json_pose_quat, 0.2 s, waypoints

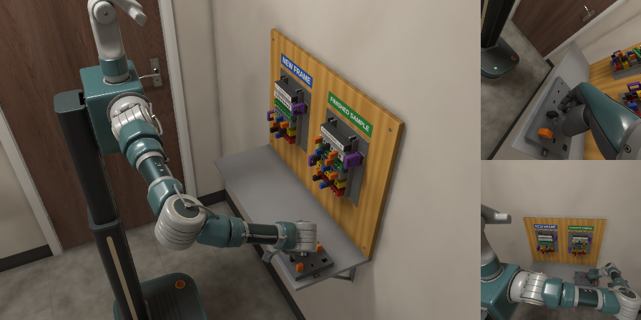R 419 -440 961, 26 2 -97, -5 100 0, 9, tips 16 30 124, 15 64 126, 7 43 74, -10 40 66, -21 39 59. Base. Camera 10 -1183 1974, 26 74 -62, 94 -35 -3
{"arm": {"position": [0.419, -0.440, 0.961], "rotation": [0.131, -0.024, 0.991, 0.005], "gripper": 0.009, "thumb": [0.016, 0.030, 0.124], "index": [0.015, 0.064, 0.126], "middle": [0.007, 0.043, 0.074], "ring": [-0.010, 0.040, 0.066], "little": [-0.021, 0.039, 0.059]}, "base": [0.000, 0.000, 0.000]}

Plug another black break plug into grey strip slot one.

{"arm": {"position": [0.419, -0.440, 0.950], "thumb": [0.015, 0.030, 0.124], "index": [0.016, 0.063, 0.125], "middle": [0.007, 0.043, 0.073]}}
